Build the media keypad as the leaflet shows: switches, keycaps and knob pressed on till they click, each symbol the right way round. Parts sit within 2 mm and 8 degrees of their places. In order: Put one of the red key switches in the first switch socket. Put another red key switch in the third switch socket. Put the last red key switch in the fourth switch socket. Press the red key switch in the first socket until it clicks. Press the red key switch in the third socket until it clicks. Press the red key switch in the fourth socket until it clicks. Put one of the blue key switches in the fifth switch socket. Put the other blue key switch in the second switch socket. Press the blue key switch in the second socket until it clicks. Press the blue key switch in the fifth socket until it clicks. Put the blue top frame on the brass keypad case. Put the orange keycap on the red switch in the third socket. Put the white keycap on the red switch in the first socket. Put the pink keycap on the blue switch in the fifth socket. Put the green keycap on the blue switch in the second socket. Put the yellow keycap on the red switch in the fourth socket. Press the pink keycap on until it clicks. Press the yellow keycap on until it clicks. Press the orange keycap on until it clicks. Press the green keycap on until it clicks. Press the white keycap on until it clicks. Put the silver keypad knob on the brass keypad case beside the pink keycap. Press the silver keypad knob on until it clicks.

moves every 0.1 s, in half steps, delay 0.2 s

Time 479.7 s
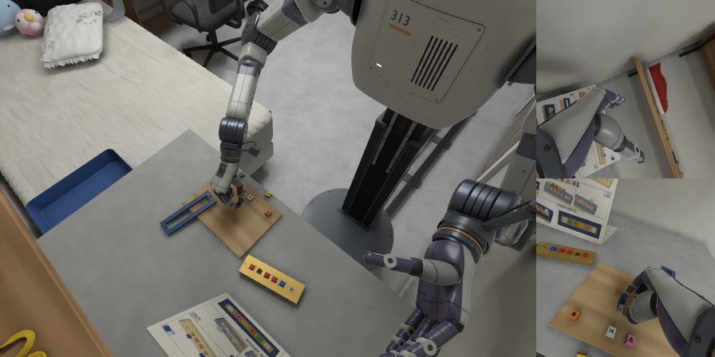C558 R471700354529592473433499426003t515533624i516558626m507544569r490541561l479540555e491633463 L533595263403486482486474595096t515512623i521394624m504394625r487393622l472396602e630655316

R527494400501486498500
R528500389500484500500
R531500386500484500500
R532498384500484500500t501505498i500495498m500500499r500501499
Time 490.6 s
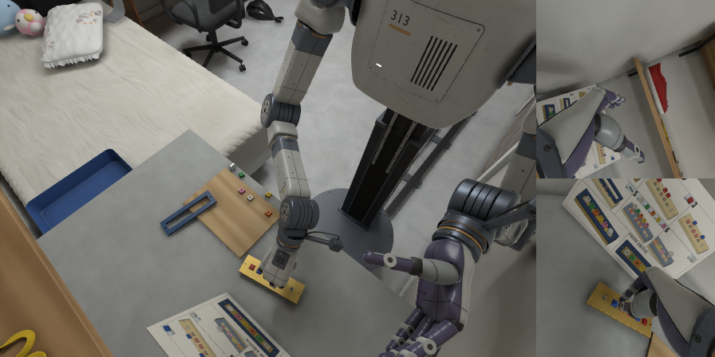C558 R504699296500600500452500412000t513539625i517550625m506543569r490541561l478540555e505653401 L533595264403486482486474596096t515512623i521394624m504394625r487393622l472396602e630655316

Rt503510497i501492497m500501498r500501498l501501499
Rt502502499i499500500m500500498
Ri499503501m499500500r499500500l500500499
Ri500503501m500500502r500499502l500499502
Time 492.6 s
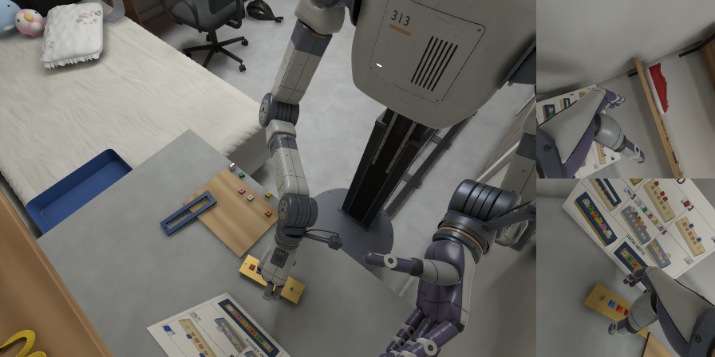C558 R503696297500600500453500412079t515500624i523592626m506596625r490540566l478539559e503653401 L533595263403486482486474595096t515512623i521394624m504394625r487393622l472396602e630655316

R419494562500464500500t499504500i500496500m500496500r499500500e410458572
R412498566500460500500t500504500i500499500r499500500
R410500567500460500500t500509500i500498500m500497500r500500498l501500499
R411502568501460498500t500502500m500499500r501500500l501500500
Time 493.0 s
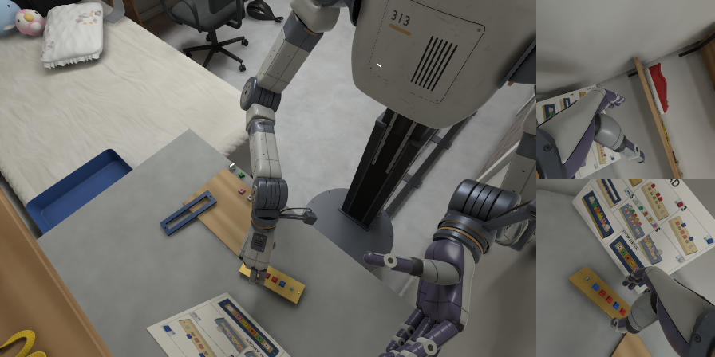C558 R490694307500600500472500404065t515507624i523587625m506588625r490540566l478539559e491648411 L533595263403486482486474596096t515512623i521394624m504394625r487393622l472396602e630655316

R411500568501460498500t500498500m500498500
R412500566501460498500r500500501l500500501
R410500565500460500500t500497500
R412500566500460500500
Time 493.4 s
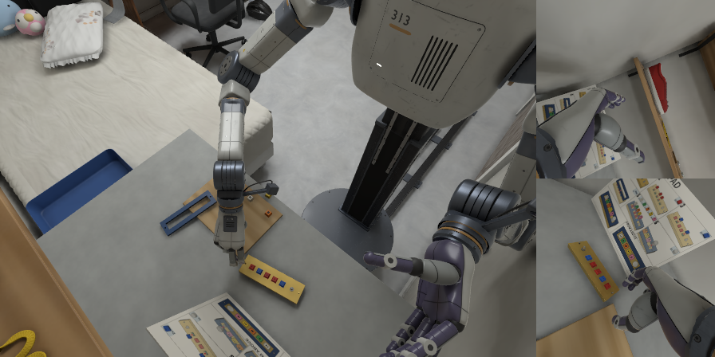C558 R474694319500600500498500400061t515510624i523586625m506586625r490540566l479539559e476637424 L533595263403486482486474596096t515512623i521394624m504394625r487393622l472396602e630655316

R412500566501460498500
R412500566501460498500
R412500566501460498500
R414500567500460500500
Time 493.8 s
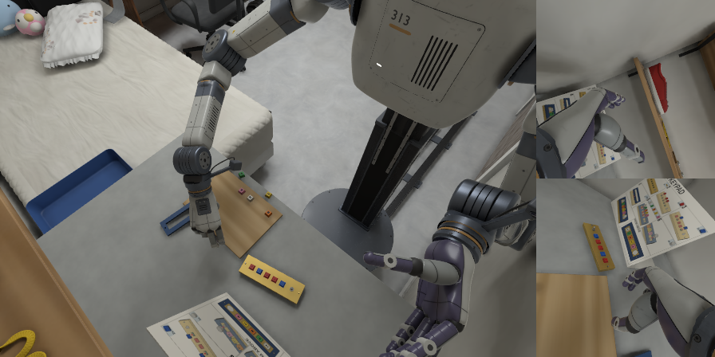C558 R457694332500600500524500403062t515508624i523586625m506585625r490540566l479539559e467626431 L533595263403486482486474595096t515512623i521394624m504394625r487393622l472396602e630655316

R414502565500460500500
R420514560500462500500
R430524553500466500500
R449532539500474500500
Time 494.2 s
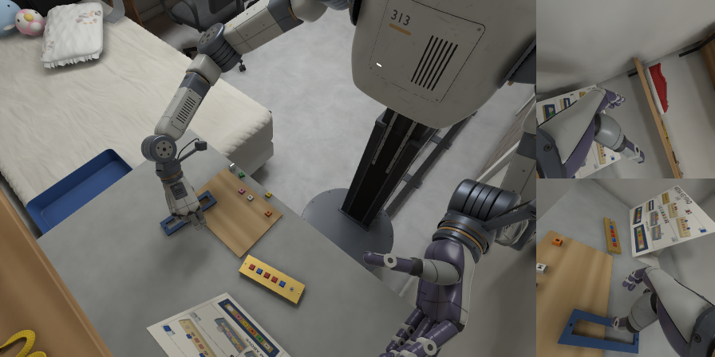C558 R441694344500600500548500412062t515508624i523586625m506585625r490540566l479539559e464622432 L533595263403486482486474595096t515512623i521394624m504394625r487393622l472396602e630655316

R467534526500484500500
R484526512
R492516506502498501500
hold
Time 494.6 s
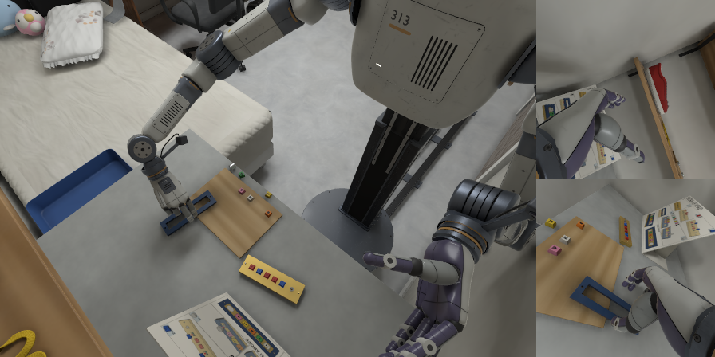C558 R431700351501600499560499420062t515508624i523586625m506585625r490540566l479539559e464623425 L533595263403486482486474595096t515512623i521394624m504394625r487393622l472396602e630655316

hold
hold
hold
hold
R501506498501500502500
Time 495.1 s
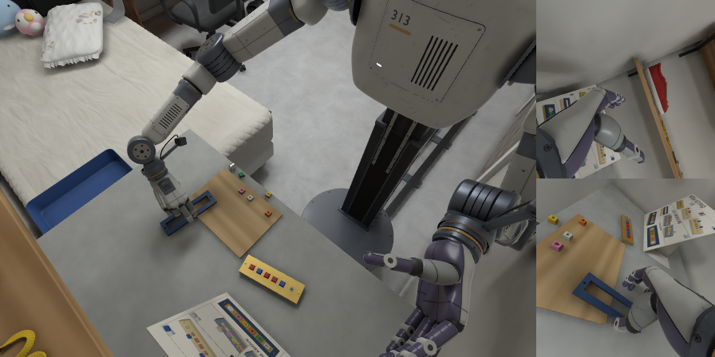C558 R431701352501600500561500421062t515508624i523586625m506585625r490540566l479539559e464624423 L533595263403486482486474595096t515512623i521394624m504394625r487393622l472396602e630655316

R502514499505500506500
R502526499
R502534499
R500534500502502501500
R500528500
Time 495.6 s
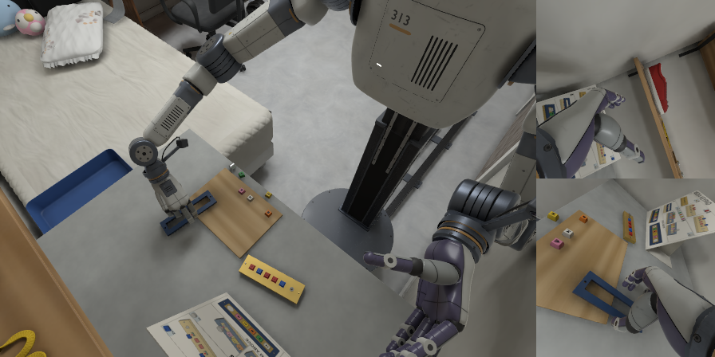C558 R431704352498600502561503421062t515508624i523586625m506585625r490540566l479539559e465624423 L533595263403486482486474595096t515512623i521394624m504394625r487393622l472396602e630655316

R500518500
R500510500
hold
hold
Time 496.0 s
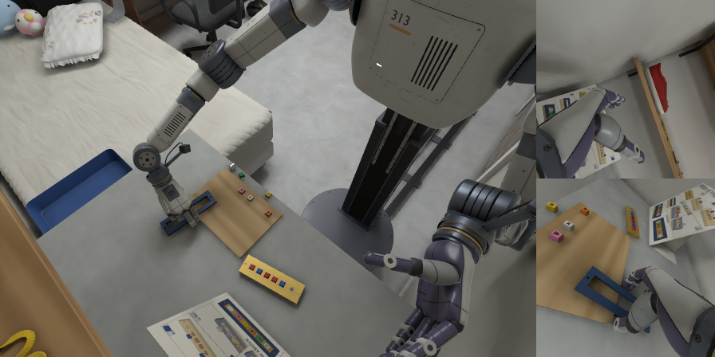C558 R431709352498600503560503420062t515508624i523586625m506585625r490540566l479539559e466626419 L533595263403486482486474595096t515512623i521394624m504394625r487393622l472396602e630655316

hold
Rt500506500i500495500m500495500
hold
Ri500495500m500495500
Rt500505500i500495500m500495500
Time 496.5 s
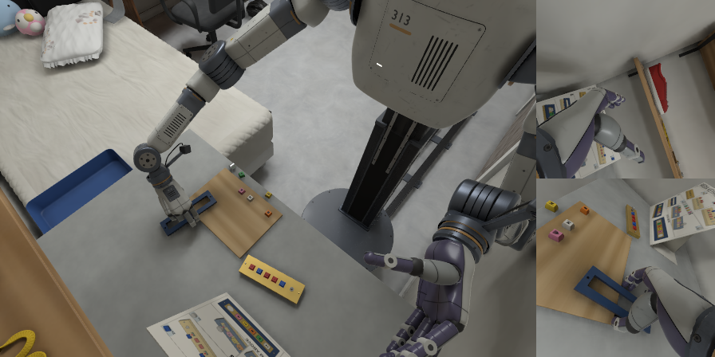C558 R431709352498600503560504420061t515508624i523585625m506584625r490540566l479539559e466626419 L533595263403486482486474595096t515512623i521394624m504394625r487393622l472396602e630655316

Rt500505500i500495500m500501500
Rt500501500i500495500
Ri501500500m501500500
Rt500505500i500498500m500496500
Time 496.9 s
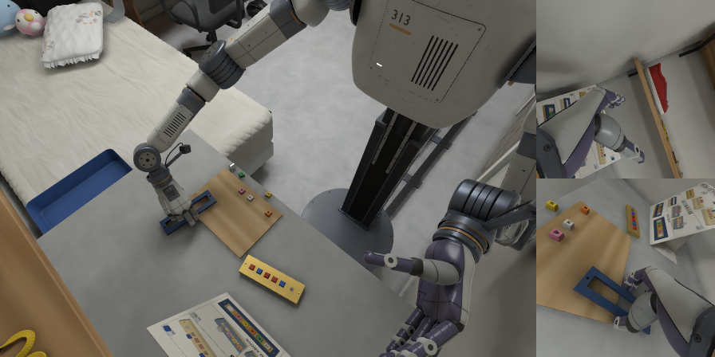C558 R431709352498600503560504420053t515511624i523579625m506579625r490540566l479539559e466626419 L533595263403486482486474595096t515512623i521394624m504394625r487393622l472396602e630655316

Rt500511499i500497499m500494499r500500497l500500498
Rt500513499i500495499m500494499l501500497
Rr500500497
Rt501513499i500494499m500494499r500500497l501501497
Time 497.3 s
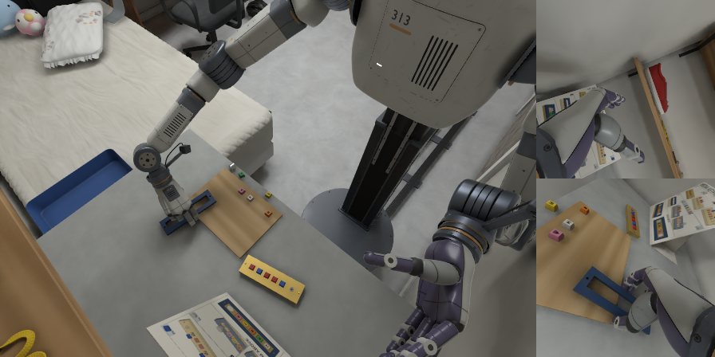C558 R431709352498600503560504420051t515511624i523578625m506578625r490540565l479539559e466626419 L533595263403486482486474595096t515512623i521394624m504394625r487393622l472396602e630655316

Rr500500497
Ri499494500r500500497l500500498
Rr500500497l500500498
hold
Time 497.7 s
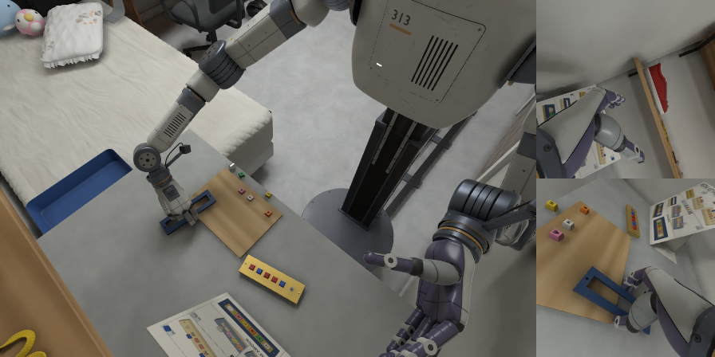C558 R431709352498600503560504420050t515512624i524577625m507577625r490540561l479540555e466626419 L533595263403486482486474595096t515512623i521394624m504394625r487393622l472396602e630655316

Rr500501498l500501498
R502500499
R502494499
R500488500r499501499l500501499
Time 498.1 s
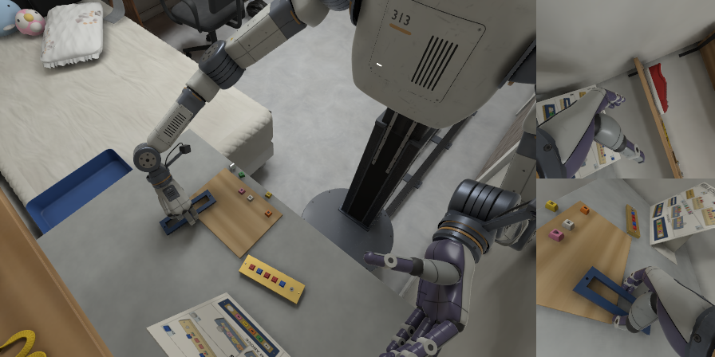C558 R431709352498600503560504420050t515512624i523577626m507577625r490541558l479541552e466626419 L533595263403486482486474595096t515512623i521394624m504394625r487393622l472396602e630655316

R500484500
R500478500
R500464500r500501499
R500446500
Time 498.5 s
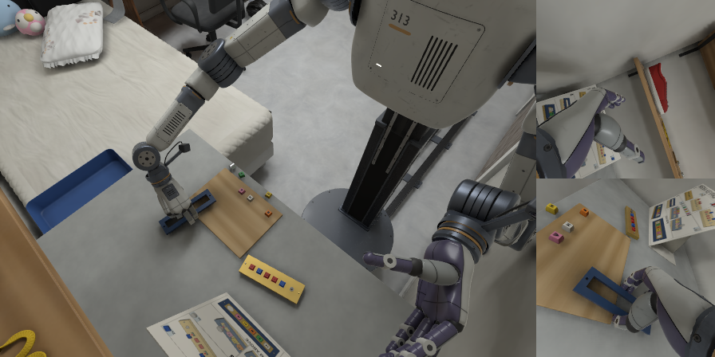C558 R431707352498600503560504420050t515512624i523577626m507577625r490541557l478542551e466626420 L533595263403486482486474595096t515512623i521394624m504394625r487393622l472396602e630655316

R509438492500504500500
R520442483500510500500
R543462467500520500500e496486536
R562480451498530501500
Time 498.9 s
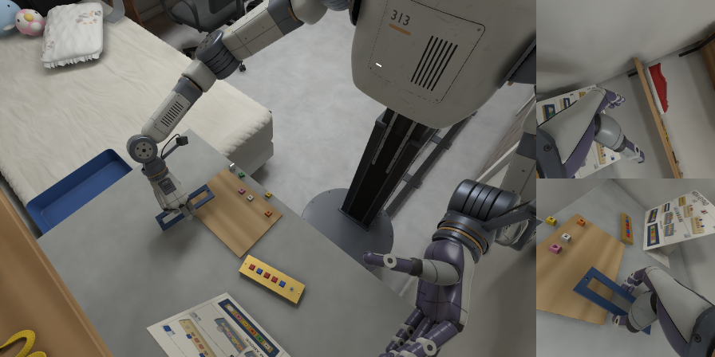C558 R432698351498600503559504419050t515512624i523577626m507577625r490542556l478542551e464623425 L532595263403486482486474596096t515512623i521394624m504394625r487393622l472396602e630655316

R580494440498538501500
R584496435498542501500
R586498433498544501500
R586498433498544501500
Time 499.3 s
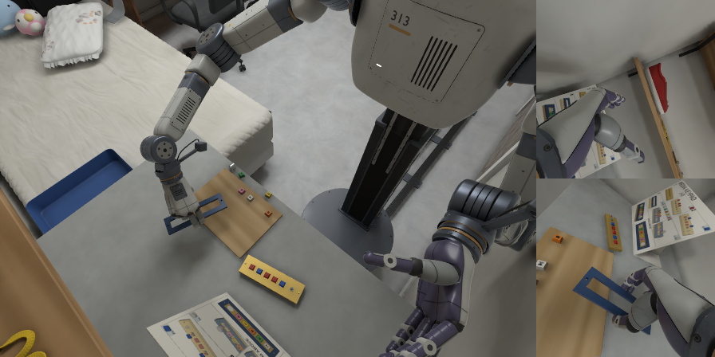C558 R444694342497600503542504409050t515512624i523577626m507577625r490542556l478542551e464622431 L533595263403486482486474595096t515512623i521394624m504394625r487393622l472396602e630655316

R586500433498544501500
R586498433498542501500
R587498431499544502500
R587500431499544502500
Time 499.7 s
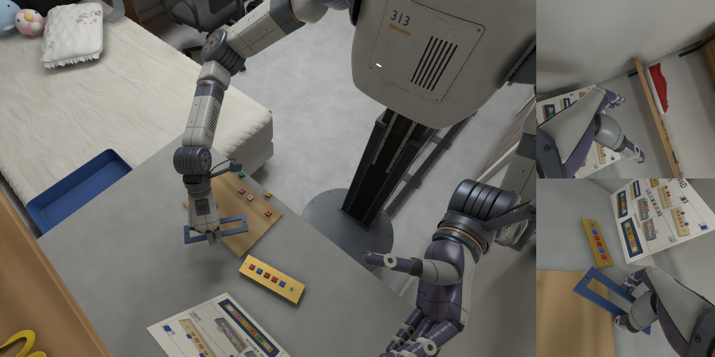C558 R460694329497600503515503401049t515512624i523577626m507577625r490542556l478542551e466626431 L533595263403486482486474595096t515512623i521394624m504394625r487393622l472396602e630655316

R584498433499544504500
R584500435499544504500
R586500433501544504500
R584502433501542502500
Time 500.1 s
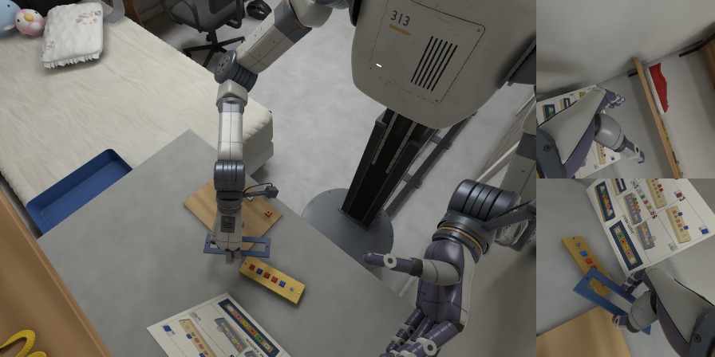C558 R475694317496600503487503401049t515512624i523577626m507577625r490542556l478542551e474636423 L533595263403486482486474595096t515512623i521394624m504394625r487393622l472396602e629655316

R581510436501540502500
R570522445501536502500
R554534459501526502500
R534538475499518502500
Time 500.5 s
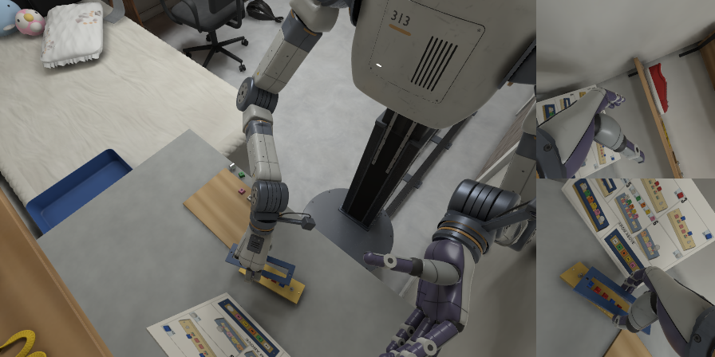C558 R491695304496600505461503408050t515512624i523577626m507577625r490542556l478542551e488647409 L533595263403486482486474595096t515512623i521394624m504394625r487393622l472396602e629655316

R516530488499508502500
R507518496
R500508500
hold
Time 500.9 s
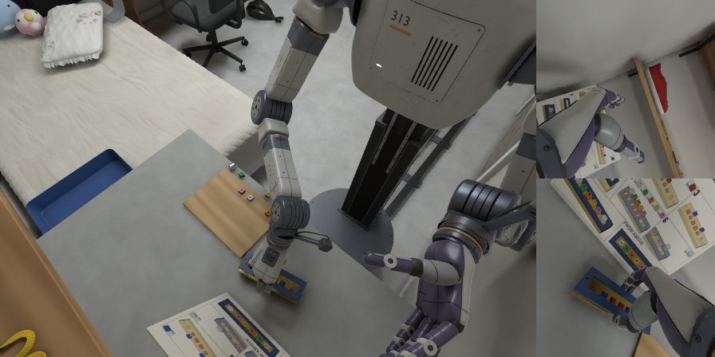C558 R497702300496600506451503413050t515512624i523577626m507577625r490542556l478542551e498651401 L533595263403486482486474595096t515512623i521394624m504394625r487393622l472396602e629655316

hold
hold
hold
hold
hold
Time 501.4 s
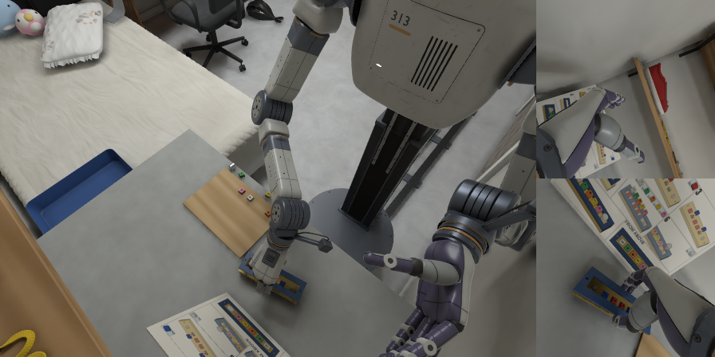C558 R497702300496600505451503413050t515512624i523577626m507577625r490542556l478542551e499651401 L533595263403486482486474595096t515512623i521394624m504394625r487393622l472396602e630655316

hold
R498500499
R497504497502502499500
R497510497
R499510498
R500506500
hold
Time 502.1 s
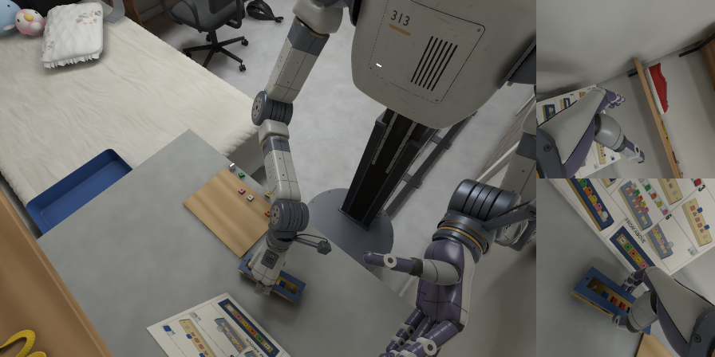C558 R496704299496600507451504413050t515512624i523577626m507577625r490542556l478542551e499651400 L533595263403486482486474595096t515512623i521394624m504394625r487393622l472396602e630655316

hold
R500500500
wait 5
R500500500
R500502500
R500506500
R500508500
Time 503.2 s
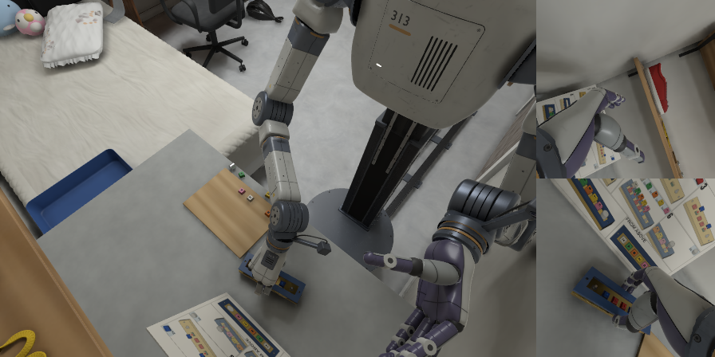C558 R497704299496600507451504413050t515512624i523577626m507577625r490542556l478542551e499651400 L533595263403486482486474595096t515512623i521394624m504394625r487393622l472396602e630655316

R500510500
R500508500
hold
R502502501
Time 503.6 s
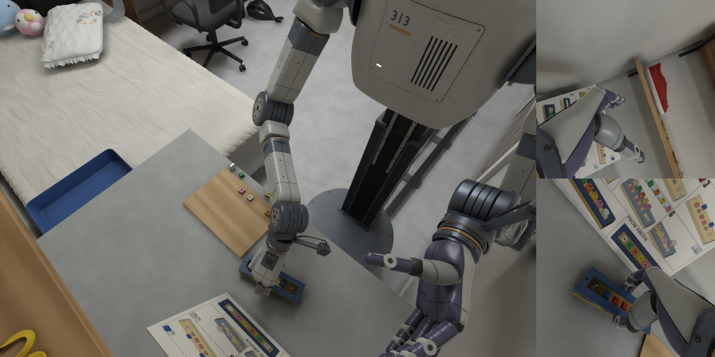C558 R496706299496600507451504413050t515512624i523577626m507577625r490542556l478542551e499651400 L533595263403486482486474595096t515512623i521394624m504394625r487393622l472396602e630655316

hold
hold
R500500500
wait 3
Rt501510499i500495499m500496499
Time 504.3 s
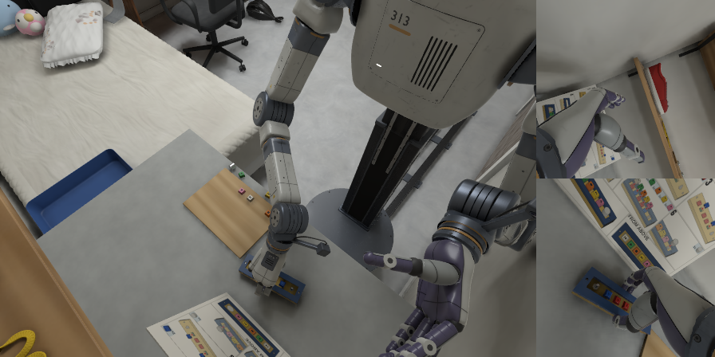C558 R496706299496600507451504413050t515512624i523577626m507577625r490542556l478542551e500651400 L533595263403486482486474595096t515512623i521394624m504394625r487393622l472396602e630655316

Rt500503500i500498500m500499500
Rt500499500i500501500m500501500
Rt500497500i500503500m500503500
Rt500495500i500505500m500505500
Rt500494500i500509500m500508500r500500503l501498502
Rt500497500i500507500r500499504l501497503
Rr500498507l500498506
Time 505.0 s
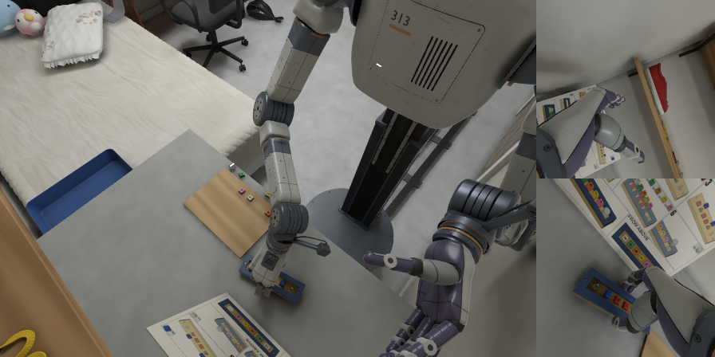C558 R497706299496600506451504413058t515508624i524581626m507581625r490542556l478542551e500651400 L533595263403486482486474595096t515512623i521394624m504394625r487393622l472396602e630655316

Rt500501500
R500496500r500499504l500500503
R500490500r500500502l501500502
R500480500r500500502l501500502
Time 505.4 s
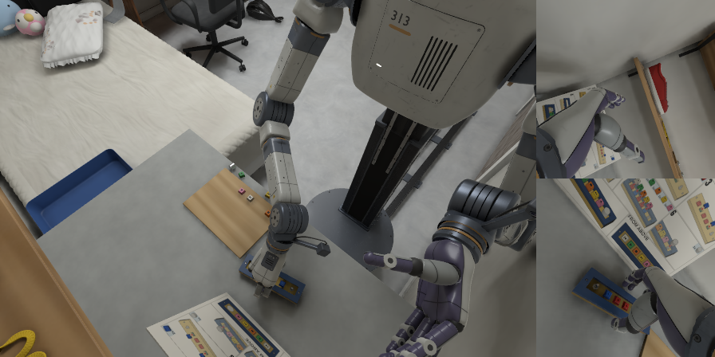C558 R496706299496600507451504413065t515506624i524587626m507586625r490540563l478539557e500651400 L533595263403486482486474595096t515512623i521394624m504394625r487393622l472396602e630655316

R500470500
R500466500e487492500
R500468500
R500478500
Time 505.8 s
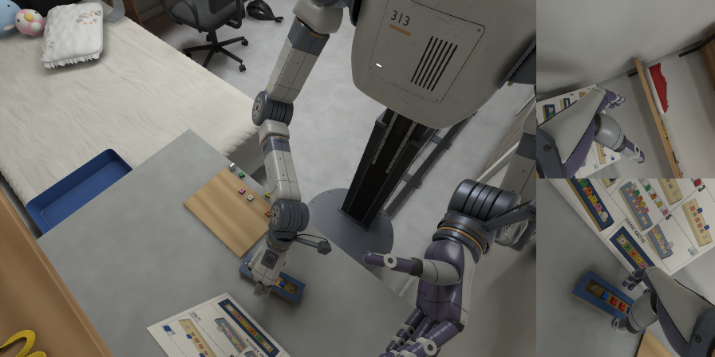C558 R497702299496600507451504413065t515507624i524587626m507586625r490540566l479539559e499651400 L533595263403486482486474595096t515512623i521394624m504394625r487393622l472396602e630655316

R502488501
R500494500
hold
hold
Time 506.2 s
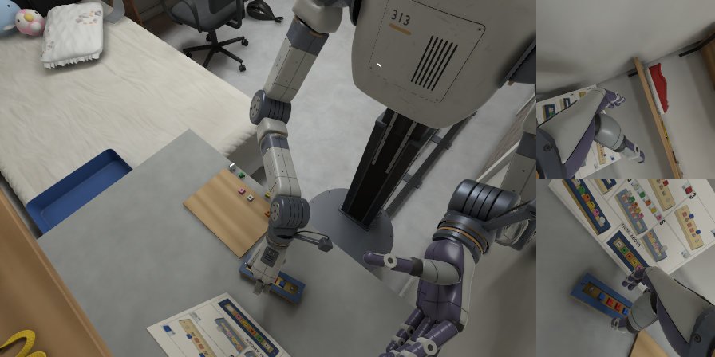C558 R497698300496600506451504413065t515507624i524587626m507586625r490540566l479539559e497650400 L533595263403486482486474595096t515512623i521394624m504394625r487393622l472396602e630655316

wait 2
Ri500501500m500499500
Rt500496501i498506501m499489498
Rt500489500i495512500m498467480
Rt501484499i494513499m499461461
Rt501486498i494512497m501473459
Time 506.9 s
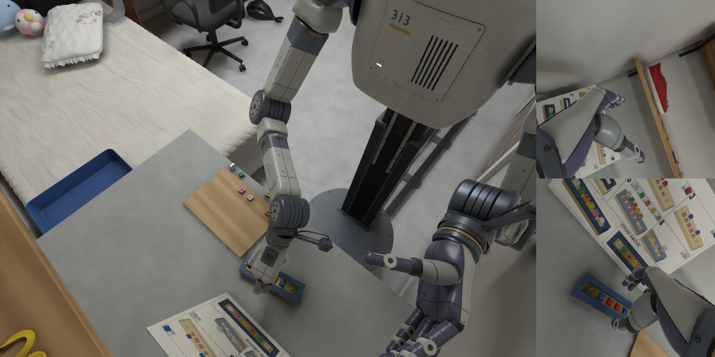C558 R497698299496600507451504413065t515506625i523589626m506583625r490540566l479539559e497650400 L533595263403486482486474595096t515512623i521394624m504394625r487393622l472396602e630655316

hold
Rt500497499m501497490
Rm500499494
Rm500500495
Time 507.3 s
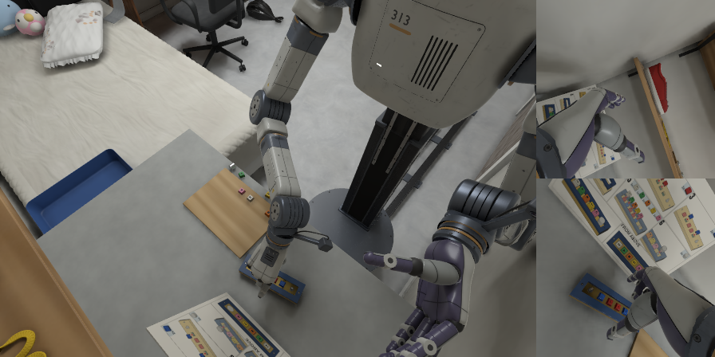C558 R497698299496600507451504413070t516489623i516605624m506544581r490540566l479539559e497650400 L533595263403486482486474595096t515512623i521394624m504394625r487393622l472396602e630655316

hold
hold
hold
hold
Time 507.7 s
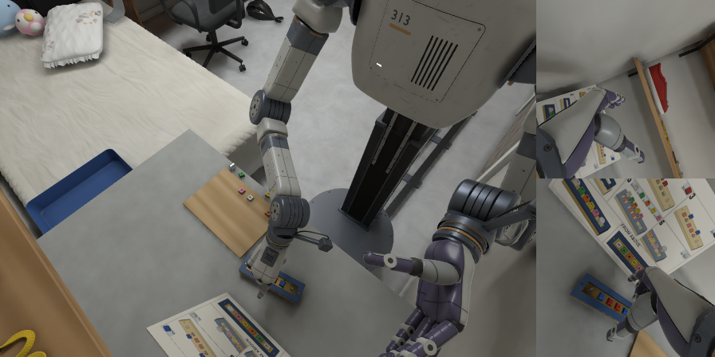C558 R497698299496600507451504413072t515488623i515606623m506543574r490540566l479539559e497650400 L533595263403486482486474595096t515512623i521394624m504394625r487393622l472396602e630655316

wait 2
R501490504t500506502i500494502
R499480512500502500500t500517501i500481502
R497476530498504499500
R496482551498506499500i500488500
R494490569498508499500t499511500i499489500
R494496577496510499500t499515500i499488500
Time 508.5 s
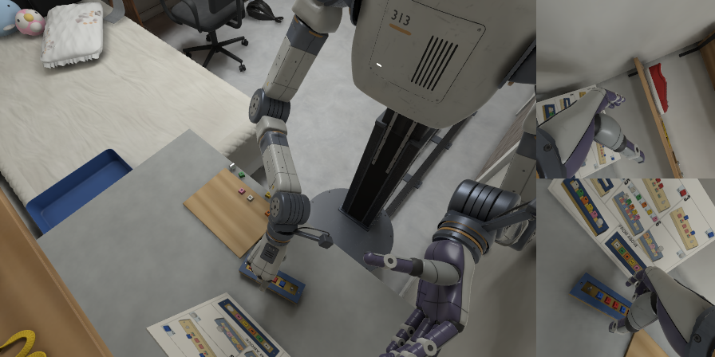C558 R496695302496600506450504414049t516503625i515589626m506543574r490540566l479539559e497650402 L533595263403486482486474595096t515512623i521394624m504394625r487393622l472396602e630655316

R495500580497512497500t500514500i500489500
R495500580497510497500t500510500i500493500
R495500580499510498500t500507500i500494500e494494577
R495502582498510499500t500501500i500495500e494490579
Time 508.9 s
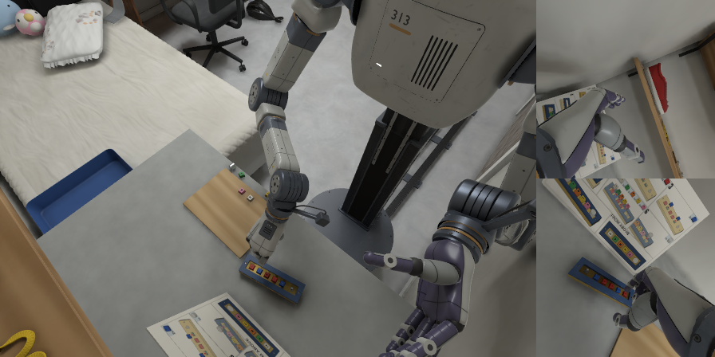C558 R496694315498600504445502417027t515517624i515576626m506543574r490540566l479539559e496651416 L533595263403486482486474596096t515512623i521394624m504394625r487393622l472396602e630655316

R493502581498510499500t500502500e496486578
R495502582498510499500t501503499i501494499e499484581
R495502580498510499500t500502500i500499500e500480579
R496506578498510499500
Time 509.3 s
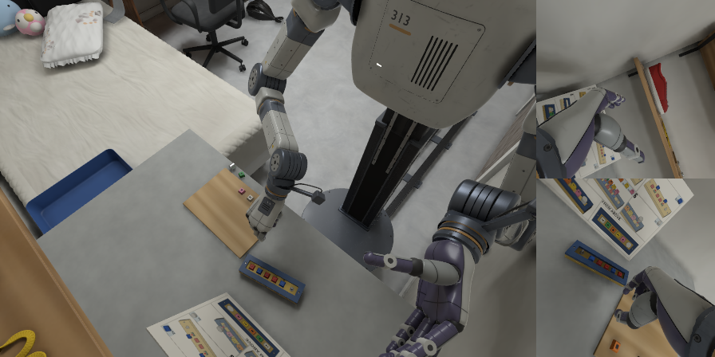C558 R495694331499600502439501421019t515522624i515570626m506543574r490540566l479539559e495650431 L533595263403486482486474595096t515512623i521394624m504394625r487393622l472396602e630655316

R494516571498510499500
R495530561498508499500
R498538541499506498500
R497540524
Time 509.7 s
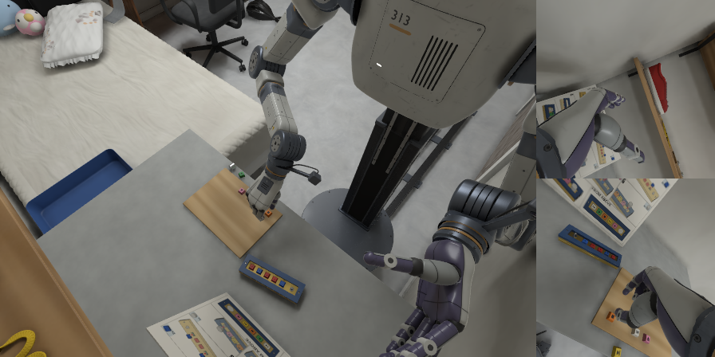C558 R494695345499600501434500425017t515524624i515569626m506543574r490540566l479539559e496646446 L533595263403486482486474596096t515512623i521394624m504394625r487393622l472396602e630655316

R500530508
R499518502
hold
hold
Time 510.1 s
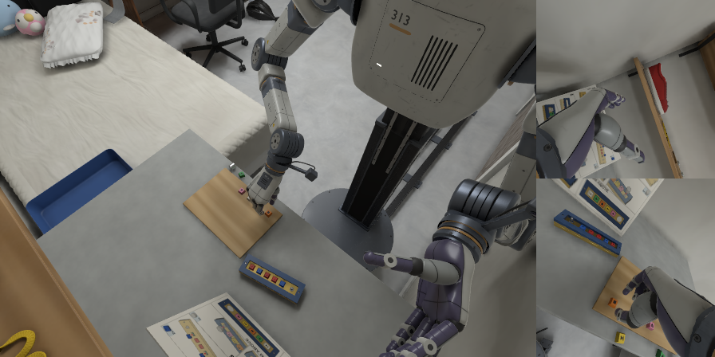C558 R493702351500600500432500427017t515524624i515569626m506543574r490540566l479539559e497644451 L533595263403486482486474595096t515512623i521394624m504394625r487393622l472396602e630655316

hold
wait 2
R504508495
R509516492500498500500
R509528492
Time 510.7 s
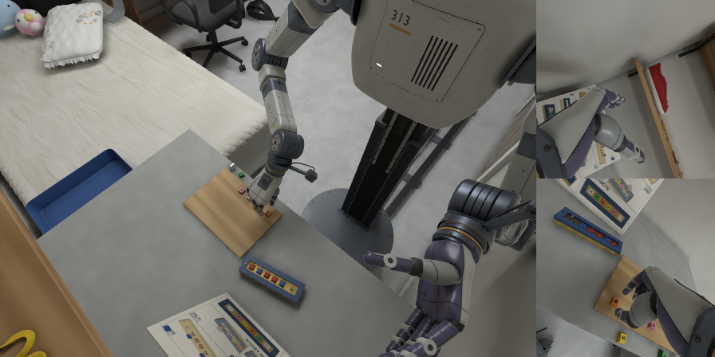C558 R493703351500600500432500427017t515524624i515569626m506543574r490540566l479539559e498644451 L533595263403486482486474595096t515512623i521394624m504394625r487393622l472396602e630655316

R503532497
R500528500
R499518502
hold
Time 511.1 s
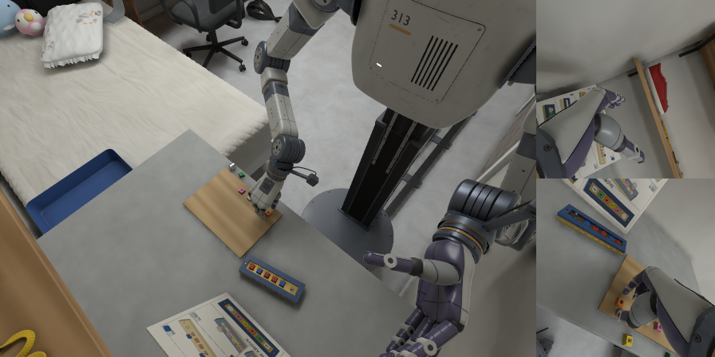C558 R495707350500600500433500426017t515524624i515569626m506543574r490540566l479539559e499646450 L533595263403486482486474595096t515512623i521394624m504394625r487393622l472396602e630655316

R501506502500500500500
hold
hold
R499502502
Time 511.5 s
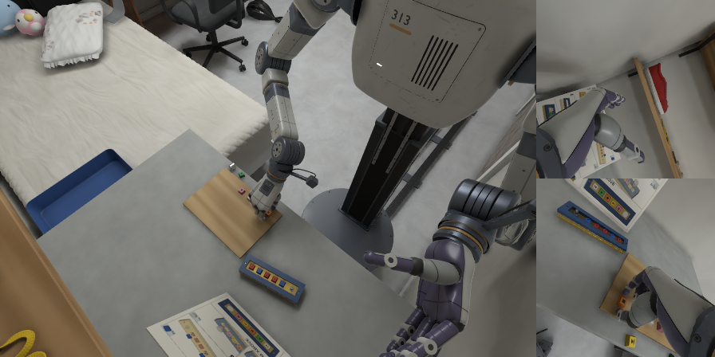C558 R494709350500600499433499426017t515524624i515569626m506543574r490540566l479539559e500646450 L533595263403486482486474595096t515512623i521394624m504394625r487393622l472396602e630655316

R501498502t500504500i500495500
hold
R500498500t500504500i500494500
Rt500504500i500494500
Rt500504500i500494500
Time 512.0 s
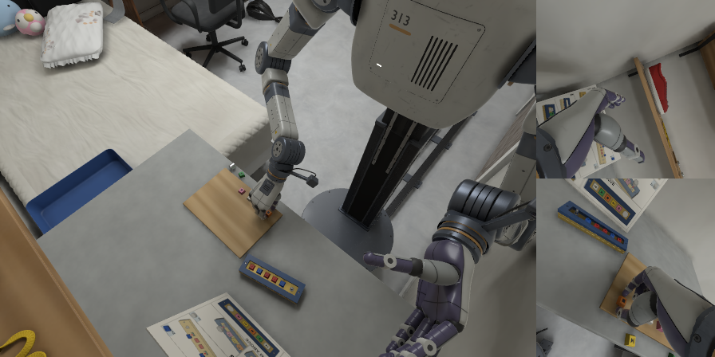C558 R495709350500600500433500426011t515528624i515565626m506543574r490540566l479539559e500646450 L533595263403486482486474595096t515512623i521394624m504394625r487393622l472396602e630655316

Rt500504500i501493500
Rt500504500i501493500
Rt500503499i501495498
Rt501509497i502491496m500500498r500500498l500500498
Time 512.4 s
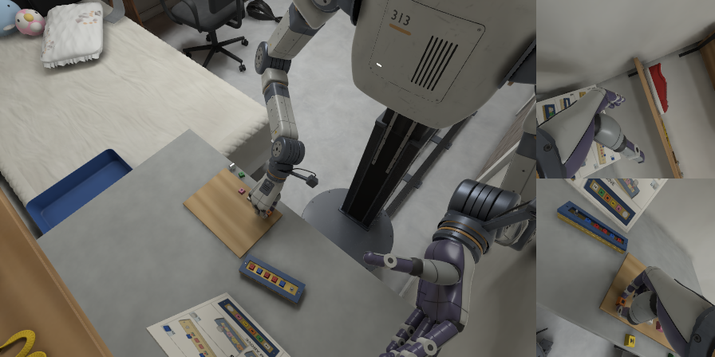C558 R494708350500600500433500426005t515531625i516559626m506543574r490540566l479539559e500646450 L533595263403486482486474595096t515512623i521394624m504394625r487393622l472396602e630655316

Rt501515495i502487494m500500497r500500497
Rt502515495m500500497r500500497l501500497
Rt502515495i502487495m500500497r500500497
Rm500500497r500500497l501501497
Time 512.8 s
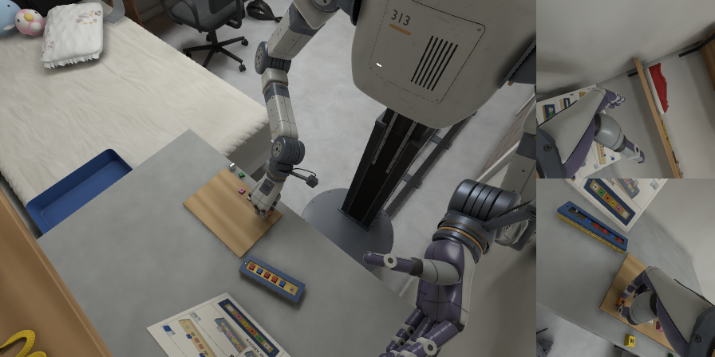C558 R494708350500600500433500426003t515532624i516557625m506544572r490540564l479539558e500646450 L533595263403486482486474595096t515512623i521394624m504394625r487393622l472396602e630655316

Rt502514496m500500497r500500497
hold
Ri502486495m500500497r500501497l500500498
R500494500
R500486500
